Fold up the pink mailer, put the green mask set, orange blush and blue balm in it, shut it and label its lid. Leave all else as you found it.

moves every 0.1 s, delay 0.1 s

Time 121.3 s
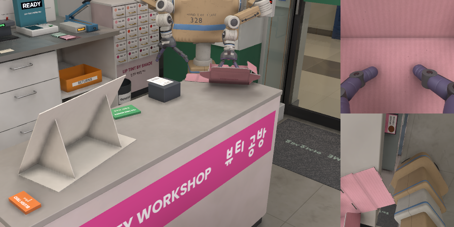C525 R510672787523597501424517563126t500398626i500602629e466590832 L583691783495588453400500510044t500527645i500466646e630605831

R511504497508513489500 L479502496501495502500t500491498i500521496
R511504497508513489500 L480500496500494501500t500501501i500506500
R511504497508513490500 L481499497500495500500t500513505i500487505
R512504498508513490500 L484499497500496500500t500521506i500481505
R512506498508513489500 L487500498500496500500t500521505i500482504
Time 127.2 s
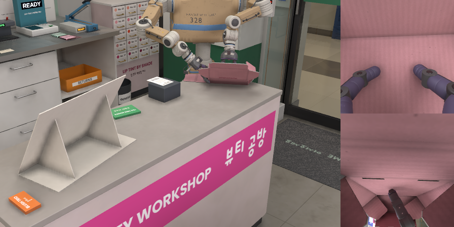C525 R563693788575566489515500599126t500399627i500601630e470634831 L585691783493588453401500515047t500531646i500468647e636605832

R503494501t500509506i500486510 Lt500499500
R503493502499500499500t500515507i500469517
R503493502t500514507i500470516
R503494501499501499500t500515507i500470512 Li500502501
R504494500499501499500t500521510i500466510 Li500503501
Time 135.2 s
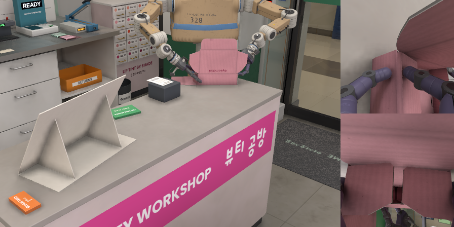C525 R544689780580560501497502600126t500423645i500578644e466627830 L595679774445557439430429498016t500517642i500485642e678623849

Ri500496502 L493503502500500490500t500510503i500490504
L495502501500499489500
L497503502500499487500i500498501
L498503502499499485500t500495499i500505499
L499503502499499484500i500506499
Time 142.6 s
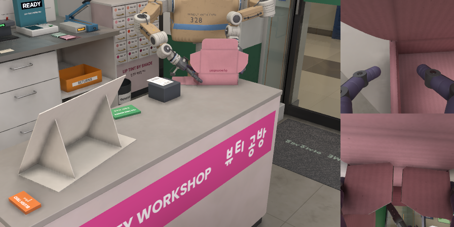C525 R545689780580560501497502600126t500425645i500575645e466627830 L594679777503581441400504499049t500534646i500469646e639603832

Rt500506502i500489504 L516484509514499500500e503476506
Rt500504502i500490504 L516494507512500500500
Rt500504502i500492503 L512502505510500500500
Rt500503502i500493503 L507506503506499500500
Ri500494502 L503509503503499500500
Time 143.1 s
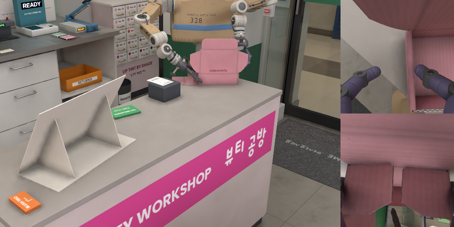C525 R545689780580560501497502600126t500424645i500576645e466627830 L601673782504593464400504500046t500532646i500469646e641592835

L502510502
Rt500507503i500490504 L501508501
Rt500509503i500487505 L502507502
Rt500511504i500483506
Ri500484505
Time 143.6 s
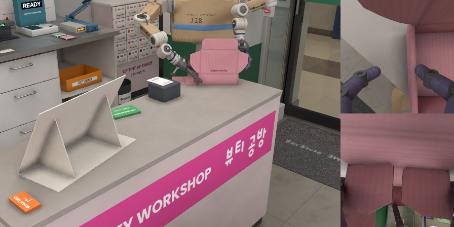C525 R545689780580560501497502600126t500424645i500576645e466627830 L601678782503594466400503499048t500533646i500469646e641595834

Rt500508503i500485505 L502494501t500497500
Rt500507503i500486505 L502488501t500496500
L501490501
Ri500487504
Rt500507502i500488504 Lt500501500
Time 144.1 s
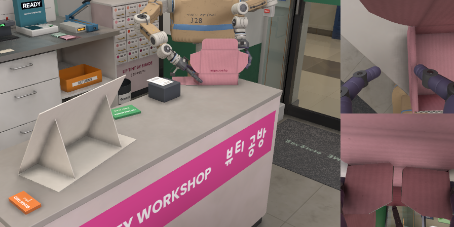C525 R545689780580560501497502600126t500424645i500576646e466627830 L601675782504594466400504499045t500531646i500469646e641593834

Rt500506502i500489504 Lt500501500
hold
Rt500506503
Rt500505502i500491503
Rt500504502i500492503 L502498502
Rt500506502i500491503
Ri500490504
Rt500509503i500487504
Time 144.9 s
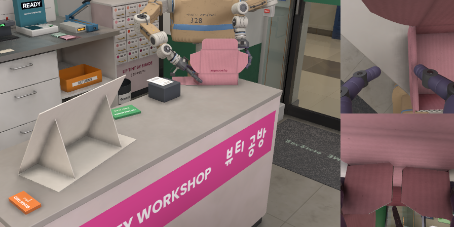C525 R545689780580560501497502600126t500424645i500576645e466627830 L602675782504594466400504499046t500531646i500469646e641593834

Rt500508503
Rt500503502i500493503 L498496501499500498500
Rt500499500i500501500 L493491501497501494500e479489501
Rt500498499i500503499 L486493502497501494500e470488501
Rt500496498i500504498 L479501502498500497500
R499497502t500488492i500510493 L479514501
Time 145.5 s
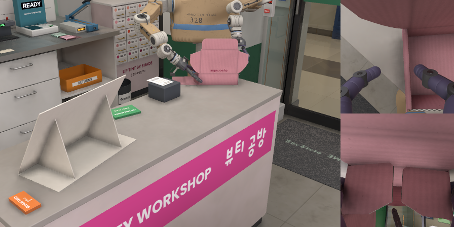C525 R545689780580560501497502600126t500422644i500578644e466627830 L597673782510593463401510500046t500531646i500469646e634589835

R496495501t500487492i500511492 L484527501
R491490501t500493495i500506496 L490532501
R486484502t500500499 L494529502
R479476502 L497523502
R474470502t500502501 L498513502e497515498
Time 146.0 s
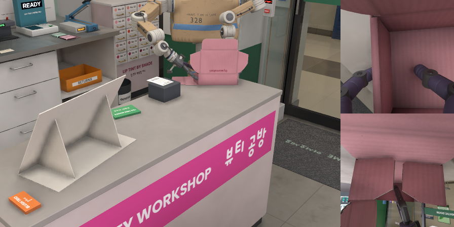C525 R539684780580560501497502600126t500412637i500587639e463625831 L590688782510593463401511499046t500531646i500469646e625598833

R473473502497496504500 L500507502
R478484502491488509500 L502506502
R482493501487482513500 L503506501
R483496500486480515500
R482496501486480516500 Lt500502501i500502500
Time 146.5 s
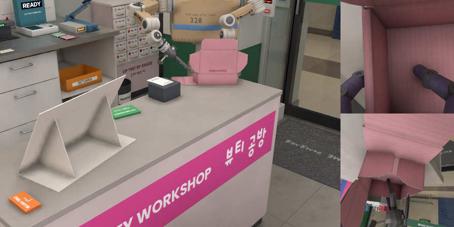C525 R526675780570571505477515596126t500413638i500587639e460612831 L589691782509592462400509499046t500530645i500468646e625602832

R482495502486481516500
R482495502486481516500
R482496502486481516500 Lt500503502
R483496502487481515500
R482496502487480515500
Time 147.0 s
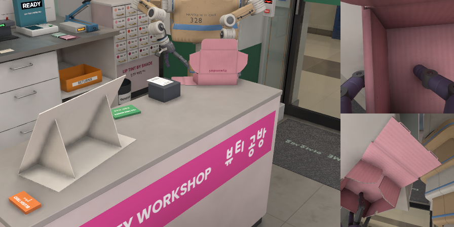C525 R515674780544590505439526575126t500413638i500587639e465598830 L589691782508592463400509499046t500530645i500468647e625602832

R482496502486481515500
R483496502486481515500 Lt500504502i500503501
R482496503486481515500 Li500503500
R482496503486481515500
R482496503486481515500e493491506
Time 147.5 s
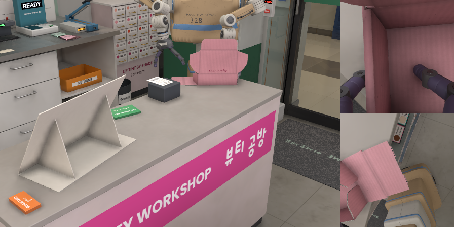C525 R503673781518598491410520539126t500413638i500587639e465588833 L589690782508592463400509500046t500531646i500469647e625602832

R483497503487482515500 Lt500504502
R482497502486482515500e489496507
R482497503486481515500e487499507 Lt500505502
R486497502489485512500e490499506 Lt500505501
R494498501495493506500e496501502
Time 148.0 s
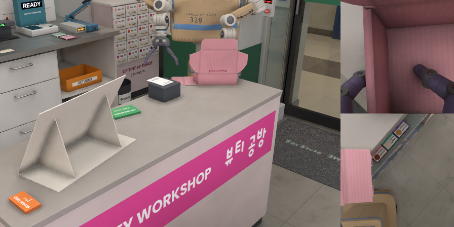C525 R493672781499595468400499503126t500413638i500587639e459584838 L589690782508592463400508500045t500531646i500469647e625602832

Re500501500
Lt500505501
hold
Rt500500501i500499501
Rt500503503i500496503 Li500502499
Rt500508505i500492505 Lt500505502
Rt500511506i500489506
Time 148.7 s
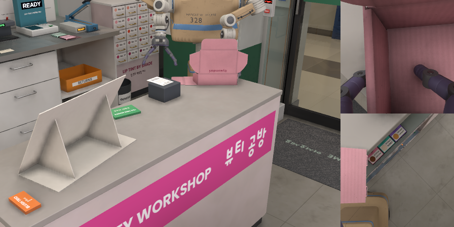C525 R492672781497594466400496499126t500413639i500586640e458584838 L589690782508592463400509500046t500531646i500469647e625602832

Rt500510505i500490505
Lt500506502
Ri500497502
hold
hold
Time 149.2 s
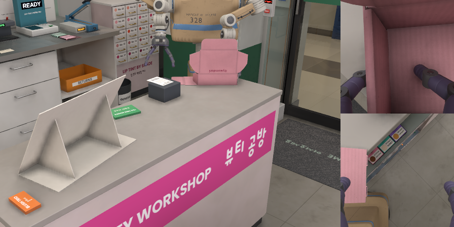C525 R492672781497594466400496499126t500426646i500575646e458584838 L589690782508592463400508500046t500531646i500469646e626602832

R495515500500499496500e486519500
R489533499500499492500e474533503 Li500502500
R484542499500500489500
R486541500499500489500 Li500501500
R493537501499500491500
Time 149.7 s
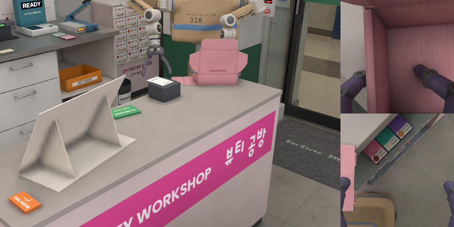C525 R487686780509594466400509499126t500426646i500574647e449595840 L589690782508592463400509500046t500531646i500469647e626602832

R499531501500500493500e490529503
R504522501500500495500 Lt500507501
R507511501
R509504501
R508498501
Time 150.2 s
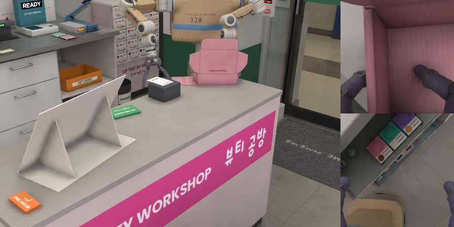C525 R488699780517593466402518499126t500426646i500574647e445607841 L590690782508592463400509500046t500532646i500469646e626602832

R505493501 Lt500506502
R503489501t500497500
R503486501t500496499 Li500501500
R504485501
R505485501500499501500t500496498 Lt500507502
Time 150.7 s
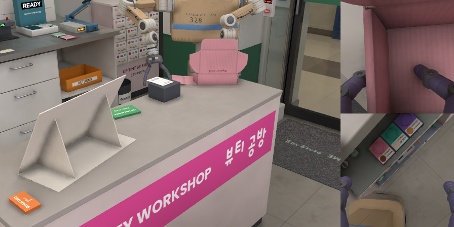C525 R489695780517592466402518499126t500428647i500574647e445605841 L589690782508592463400509500046t500531646i500469646e626602832

R505485501t500495498
R506485501500500502500t500494498
R507484501500500503500t500494498
R508483501500500504500t500495498
R509483501500500504500t500496498
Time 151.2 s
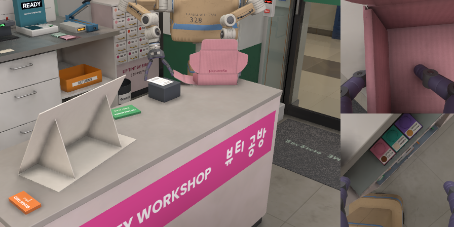C525 R491688780514593466401515498126t500425646i500574647e446601840 L589690782508592463400509500046t500531646i500469647e626602832

R511483500498500505500
R513484498496500506500
R515487496495500507500
R515491495495500507500t500498499
R516497494495500505500
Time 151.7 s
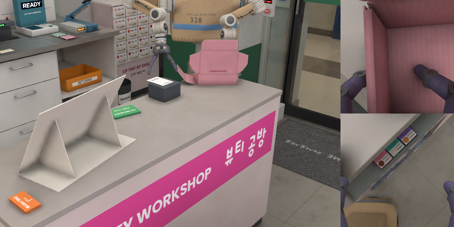C525 R497680779504591460400503498126t500424646i500574647e455595836 L590690782508592463400509500046t500532646i500469647e626602832

R515504494496501503500t500499499 Lt500506502
R512512494496501499500
R510516495495500496500t500499499
R507514496495500497500
R506509496495500498500
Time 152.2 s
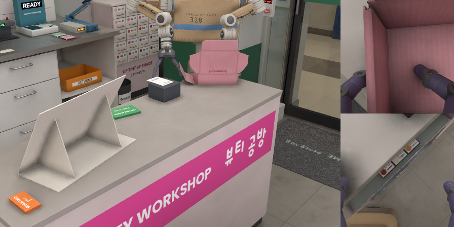C525 R502686775505588453400505498126t500425645i500574647e458599833 L589690782508592463400509500046t500531646i500469647e626602832

R505503498 Li500501500
R503500500t500499500 Lt500506501
hold
Rt500499500
R501498501 Li500502500
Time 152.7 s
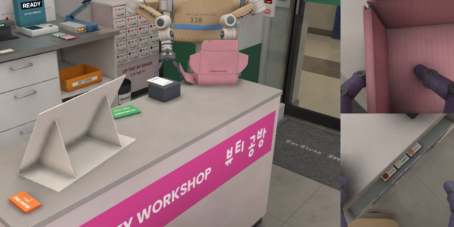C525 R504688774506586450400506498126t500425646i500574647e458602833 L589690782508592463400509500046t500531646i500469647e626602832

R501497501t500507500i500493500
R504493500t500512500i500488500
R507489499t500512500i500489500
R508489499500500498500t500509500i500489500
R508491500500500496500t500507500i500489500 Li500501500
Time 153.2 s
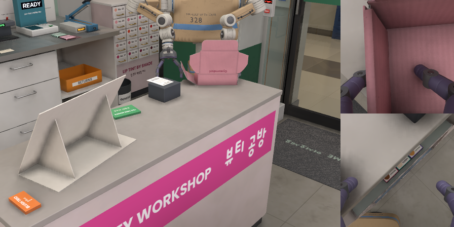C525 R505685774506586450400506498108t500437646i500563647e459600833 L590690782508592463400509500046t500532646i500469647e625602832

R508494500500500495500i500489500 Lt500505502
R509494500500500494500t500505499i500489499
R510494500500500493500t500506500i500489500
R510495501500500493500t500507500i500488500
R510495500500500493500t500507500i500488500
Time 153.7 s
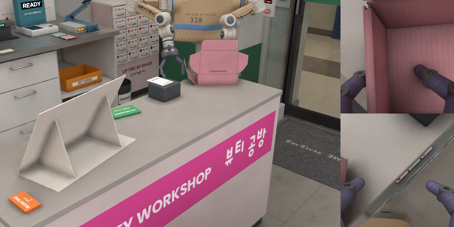C525 R510683773516585450402517498083t500447646i500547647e456600834 L589690782508592463400509500046t500531646i500469647e625602832

R511495500500500493500t500507500i500488500
R511496500500500492500t500507500i500488500
R511498501500500491500t500508500i500488500
R511499500500500490500t500508500i500488500
R511499500500500489500t500511500i500495500
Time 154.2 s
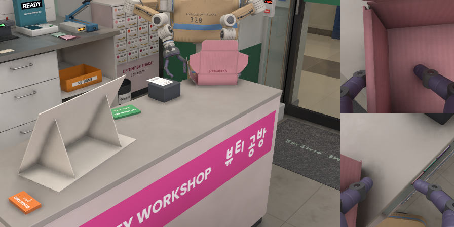C525 R516682773529582450405532498054t500459647i500529647e453603835 L589690782508592463400509500046t500531646i500469647e625602832

R511499500500500489500t500512500i500495500
R512498500500500488500t500513500i500496500
R511499500500501487500t500502499i500497499
R511500501499501487500t500508498i500485496e491512506
R511499501498501487500t500515494i500475490e492512506
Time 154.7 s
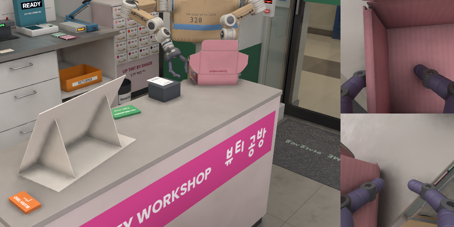C525 R522681773546573450415553499032t500473646i500522646e448609838 L589690782508592463400509500046t500531646i500469647e625602832

R512498501498501486500t500521492i500470486
R513497501499501487500t500515494i500482491 Li500501499
R514496501499501488500t500491505i500519508 Lt500505501
R516495500498501489500t500487507
R517495500498501491500t500486507
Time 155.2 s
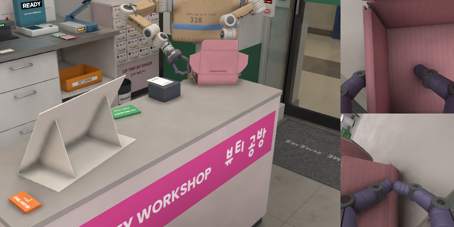C525 R529680773561559447430572499005t500485643i500507642e445616841 L589690782508592463400509500046t500531646i500469646e625602832

R518496500499502494500t500489504 Lt500505502
R518496501499502497500 L503505502i500501500
R518497501498501500500
R519499502498501502500t500494501
R520501503499500505500t500494501 Li500502500
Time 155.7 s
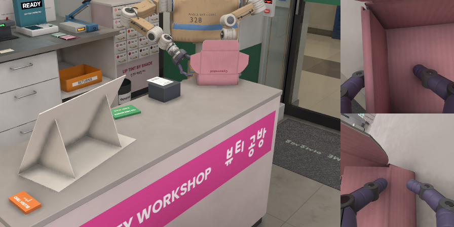C525 R537678772563553443435576499026t500478647i500521647e448620839 L590690782509592462400509499046t500530646i500467646e626602832

R518503503499500507500 Li500503500
R512503501499501509500t500497500
R507502501499501511500t500500499 Li500503500
R504502501499501513500t500501499 Lt500507502i500503500
R503504502499501514500t500502499
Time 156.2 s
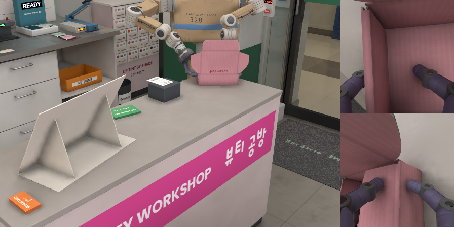C525 R543679772555560441425567498031t500473647i500521647e455618834 L590690782509592462400509499046t500530646i500468647e626602832

R502505502499501516500t500503499 Li500504500
R502505502498501517500t500504499i500495499e528484487 Lt500507501
R501505502498501518500t500507498i500491497
R500504501499501516500 Li500504499
R500502501499501510500t500506499 Lt500507501
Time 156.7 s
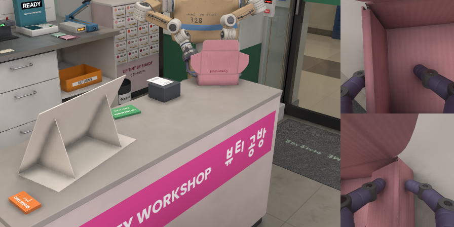C525 R544682772534571438409541498024t500477645i500517646e470610827 L590690782509592462400509499046t500531646i500469647e626602832

R499501502500500505500t500505499
Ri500495499 Lt500507502
Rt500503499i500497499
R499502501500500503500t500502500i500499500
R502504501499500509500t500501500i500501500
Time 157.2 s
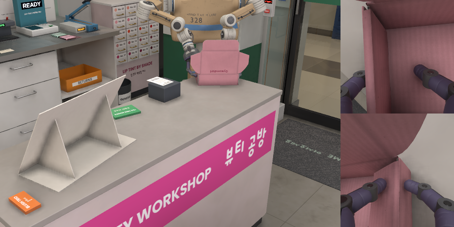C525 R544682772531572438408538498023t500477646i500517646e472609827 L590690782509592462400509499045t500531646i500469647e626602832

R504506500499499516500
R504509500498500520500 L500505502501500498500t500507502
R503510501498501520500i500498500
R502510501498500519500t500503500i500494499
R501510501498500518500t500505499i500491498
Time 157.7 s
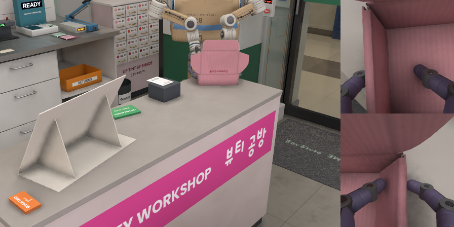C525 R545685772510576435401511497026t500477646i500520646e488607824 L590690782509592463400509499045t500531646i500469647e625602832

R500510501498501518500i500490497
R501509502498500516500t500502499i500493498
R501505502499500510500t500499500i500496499
Ri500497500
Rt500498501i500497500
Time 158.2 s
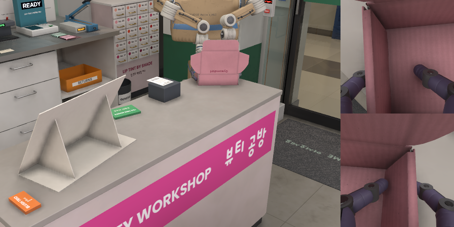C525 R545689772492574433401486497024t500479645i500520646e507609826 L590690782509592463400509499046t500531646i500469647e625602832

hold
Rt500502500i500491497
R498500501499500502500t500512496i500478491
R498500501498500504500t500514495i500476490 Li500503500
R498500501t500515495i500475490
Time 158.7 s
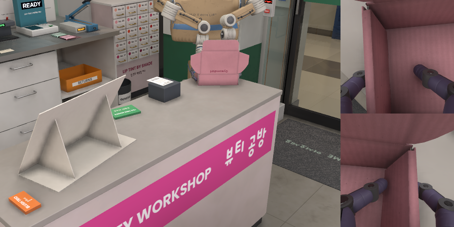C525 R545689772491573432401485497022t500479645i500518646e507609826 L590690782509592463400509499045t500531646i500469647e625602832

R496500501499500501500t500515495i500475489
R495499501499499498500i500474488
R494498501498500497500t500516494i500474488 Li500503499
R494498501498500495500t500517493i500473487
R496497501499500494500t500520492i500473487
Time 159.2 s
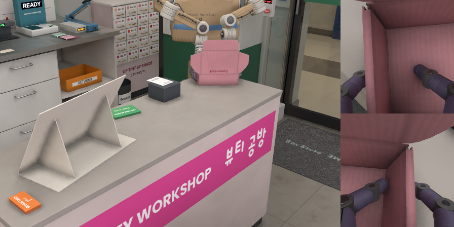C525 R544689772493571430401487497017t500481645i500514645e506609825 L590690782509592463400509499046t500531646i500469647e625602832

R497497501499500494500t500520492i500474487
R499497501498500494500i500475486
R501498502496500495500i500476486
R501500503494500497500t500516493i500473485
R501502503493499499500t500517492i500472483
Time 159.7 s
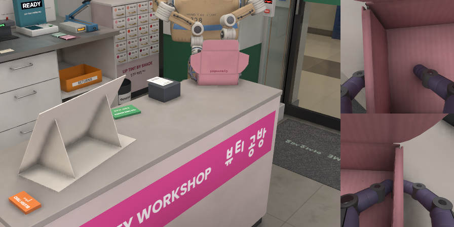C525 R543690772500569427400497498003t500488643i500509644e499610824 L590690782509592463400509499046t500531646i500468647e625602832

R502503503493499501500i500471483
R501504503494500501500t500518491i500469482
R501506503496500500500t500519490i500468480
R501507502499500502500 Lt500507501
R501508502501500504500t500520489i500467478
